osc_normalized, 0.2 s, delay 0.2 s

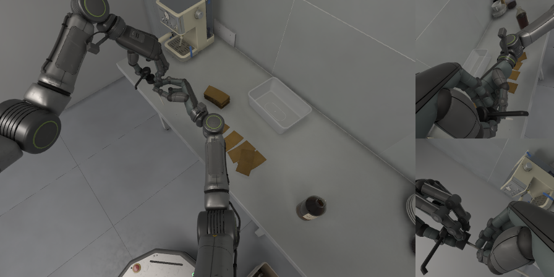R 779 -25 276, 5 100 8, 100 -6 4, 0, tips 17 49 146, 27 65 148, 7 66 148, -12 51 67, -26 50 61. L 781 -18 336, 1 6 -100, -8 100 6, 26, tips 18 -30 147, 28 -72 149, 8 -75 148, -12 -49 75, -25 -48 68. Camera 260 -273 900, 47 7 -88, 9 -100 -3

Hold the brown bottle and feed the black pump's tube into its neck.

[0.000, 0.000, 0.000, 0.000, 0.000, 0.000, 1.00, 0.000, 0.000, 0.000, 0.000, 0.000, 0.000, 0.000, 0.000, 0.000, 0.000, 0.000, 0.000, 0.000, 0.000, 0.000, 0.000, 0.000, 0.000, 0.000, 0.000, 0.000, 0.88, 0.000, -0.010, -0.002, -0.006, 0.010, 0.000, 0.000, 0.000, 0.000, 0.000, 0.000, 0.000, 0.000, 0.000, 0.000]
